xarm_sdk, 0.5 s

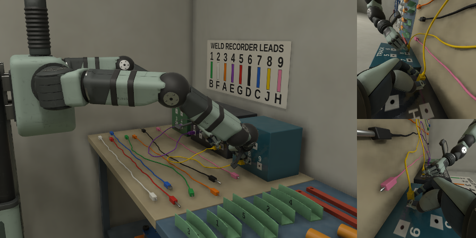R 660 -248 49, 61 13 -78, -8 99 10, 3, tips 14 28 104, 13 50 105, 6 38 54, -8 36 48. L 659 -71 45, 45 -4 -89, -5 100 -7, 2, tips 14 -29 104, 15 -50 106, 5 -38 53, -9 -36 47. Base. Camera -28 -1122 466, 43 87 -24, 90 -44 0
right.set_servo_cartesian([659.5, -247.6, 48.8, 172.5, 37.9, -179.9])
right.set_gripper_position(34)
right.move_thumb(13.8, 28.1, 104.1)
right.move_index(13.4, 50.0, 105.5)
right.move_middle(5.8, 37.9, 54.1)
right.move_ring(-8.4, 35.9, 48.3)
left.set_servo_cartesian([658.6, -70.7, 45.5, -175.2, 26.7, -174.8])
left.set_gripper_position(25)
left.move_thumb(13.6, -28.9, 104.4)
left.move_index(14.6, -49.9, 105.5)
left.move_middle(5.1, -37.8, 52.9)
left.move_ring(-8.7, -36.4, 46.5)
base.move(0.0, 0.0, 0.0)

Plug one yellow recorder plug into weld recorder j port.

right.set_servo_cartesian([661.2, -247.3, 48.7, 172.6, 38.0, -180.0])
right.set_gripper_position(0)
right.move_thumb(12.6, 40.2, 99.8)
right.move_index(15.3, 36.7, 100.3)
right.move_middle(5.7, 37.1, 53.6)
right.move_ring(-8.4, 35.9, 47.3)
left.set_servo_cartesian([661.7, -69.3, 46.3, -175.2, 26.9, -174.5])
left.set_gripper_position(0)
left.move_thumb(15.1, -43.1, 99.3)
left.move_index(16.0, -35.3, 99.7)
left.move_ring(-8.7, -36.4, 46.4)
base.move(0.1, 0.0, 0.0)
